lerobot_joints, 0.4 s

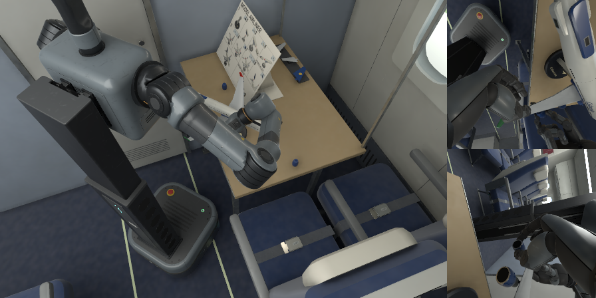R joints -16 69 -20 107 -74 95 11, 222 -246 973, -3 58 -81, -97 17 15, 2, tips 19 39 121, 26 71 124, 6 45 64, -14 43 56. L joints 42 42 -86 120 -129 35 -5, 224 -134 983, -6 -99 -16, 6 -16 99, 20, tips 17 -28 124, 25 -65 125, 6 -65 125, -13 -40 67. Torso joints 815. Base. Camera -320 -660 1939, 44 33 -84, 52 -85 -6
{"right_j1.pos": -16.3, "right_j2.pos": 69.2, "right_j3.pos": -19.7, "right_j4.pos": 107.0, "right_j5.pos": -73.8, "right_j6.pos": 95.1, "right_j7.pos": 11.3, "right_grip.pos": 3, "right_thumb_x.pos": 18.8, "right_thumb_y.pos": 39.0, "right_thumb_z.pos": 120.5, "right_index_x.pos": 25.8, "right_index_y.pos": 71.4, "right_index_z.pos": 124.4, "right_middle_x.pos": 5.6, "right_middle_y.pos": 44.5, "right_middle_z.pos": 63.7, "right_ring_x.pos": -13.5, "right_ring_y.pos": 42.5, "right_ring_z.pos": 56.5, "left_j1.pos": 42.0, "left_j2.pos": 42.1, "left_j3.pos": -85.9, "left_j4.pos": 119.9, "left_j5.pos": -129.0, "left_j6.pos": 35.1, "left_j7.pos": -4.6, "left_grip.pos": 20, "left_thumb_x.pos": 17.0, "left_thumb_y.pos": -28.5, "left_thumb_z.pos": 124.0, "left_index_x.pos": 25.1, "left_index_y.pos": -64.5, "left_index_z.pos": 124.9, "left_middle_x.pos": 5.6, "left_middle_y.pos": -64.6, "left_middle_z.pos": 124.5, "left_ring_x.pos": -13.1, "left_ring_y.pos": -40.4, "left_ring_z.pos": 66.8, "t1.pos": 814.6, "forward.pos": 0.0, "left.pos": 0.0, "turn_left.pos": 0.0}

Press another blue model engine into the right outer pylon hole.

{"right_j1.pos": -13.1, "right_j2.pos": 68.6, "right_j3.pos": -21.8, "right_j4.pos": 106.8, "right_j5.pos": -75.5, "right_j6.pos": 96.5, "right_j7.pos": 12.1, "right_grip.pos": 0, "right_thumb_x.pos": 26.8, "right_thumb_y.pos": 76.0, "right_thumb_z.pos": 97.5, "right_index_x.pos": 22.5, "right_index_y.pos": 10.4, "right_index_z.pos": 80.6, "right_middle_x.pos": 5.6, "right_middle_y.pos": 44.6, "right_middle_z.pos": 63.6, "right_ring_x.pos": -13.4, "right_ring_y.pos": 42.2, "right_ring_z.pos": 57.0, "left_j1.pos": 40.9, "left_j2.pos": 36.2, "left_j3.pos": -84.2, "left_j4.pos": 117.4, "left_j5.pos": -132.0, "left_j6.pos": 39.0, "left_j7.pos": -1.6, "left_grip.pos": 20, "left_thumb_x.pos": 17.1, "left_thumb_y.pos": -28.5, "left_thumb_z.pos": 124.0, "left_index_x.pos": 24.6, "left_index_y.pos": -64.1, "left_index_z.pos": 124.6, "left_middle_x.pos": 5.6, "left_middle_y.pos": -64.5, "left_middle_z.pos": 125.3, "left_ring_x.pos": -13.3, "left_ring_y.pos": -40.3, "left_ring_z.pos": 66.9, "t1.pos": 814.6, "forward.pos": 0.0, "left.pos": 0.0, "turn_left.pos": 0.0}
